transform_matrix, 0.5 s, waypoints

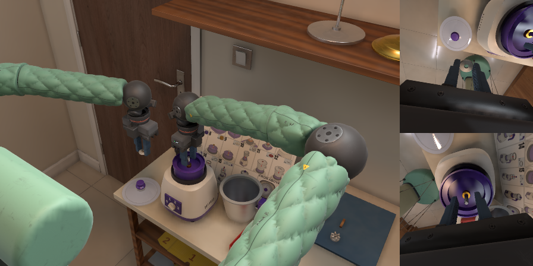R 694 202 214, 0 0 -100, 100 1 0, 34. L 606 323 247, 0 0 -100, 4 -100 0, 26. Base. Camera -12 -413 1039, 62 50 -61, 63 -78 0
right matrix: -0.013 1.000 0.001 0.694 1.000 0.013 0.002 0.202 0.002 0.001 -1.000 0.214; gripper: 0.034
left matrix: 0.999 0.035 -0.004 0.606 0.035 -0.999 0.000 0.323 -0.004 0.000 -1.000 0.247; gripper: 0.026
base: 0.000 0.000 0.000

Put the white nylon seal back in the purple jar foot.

right matrix: -0.013 1.000 0.002 0.737 1.000 0.013 0.002 0.188 0.002 0.002 -1.000 0.256
left matrix: 0.999 0.035 -0.004 0.607 0.035 -0.999 -0.001 0.322 -0.004 0.001 -1.000 0.247; gripper: 0.000
